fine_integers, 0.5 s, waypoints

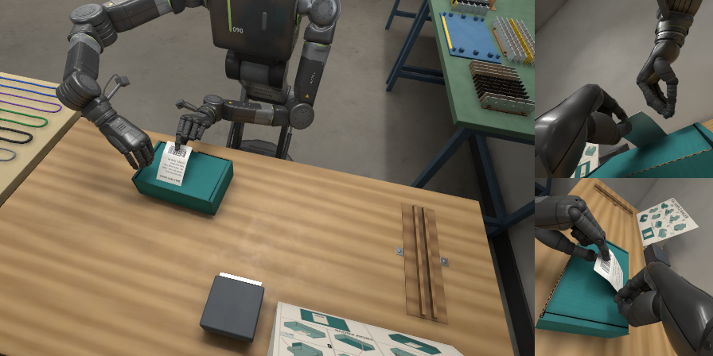R 571 -144 125, 3 13 -99, 27 95 13, 0, tips 13 44 121, 22 51 126, 3 50 126, -12 50 122, -28 53 109. L 516 -74 134, 94 -3 -33, -34 -8 -94, 0, tips 15 -44 123, 16 -55 124, 6 -45 63, -10 -43 56, -22 -41 51. Base. Camera 974 277 762, -56 -11 -82, -26 96 5
57099,-14395,12544,4267,30978,2012,0,1325,4405,12108,2235,5061,12573,341,5018,12557,-1237,5043,12202,-2765,5331,10949,51563,-7368,13373,-15150,14273,-10973,0,1529,-4401,12335,1633,-5482,12436,649,-4520,6313,-992,-4318,5558,-2172,-4147,5098,0,0,0

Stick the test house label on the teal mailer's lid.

58259,-8324,10444,4564,31111,103,0,1337,4248,12157,2210,4985,12547,358,4954,12491,-1238,5039,12204,-2771,5326,10950,50528,-7307,10498,-17062,16094,-9087,25,1607,-5197,12039,1801,-4716,12140,646,-4516,6295,-1006,-4348,5533,-2132,-4145,5101,-13,-11,-2
